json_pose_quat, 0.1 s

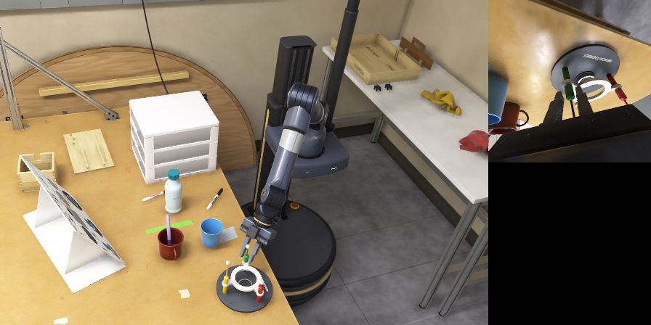R 525 -424 84, 30 -44 -85, 83 55 1, 26. Base. Camera 1549 -923 1407, -71 31 -63, 33 94 9
{"arm": {"position": [0.525, -0.424, 0.084], "rotation": [0.247, 0.454, 0.846, -0.128], "gripper": 0.026}, "base": [0.000, 0.000, 0.000]}

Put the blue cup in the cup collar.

{"arm": {"position": [0.522, -0.420, 0.098]}}
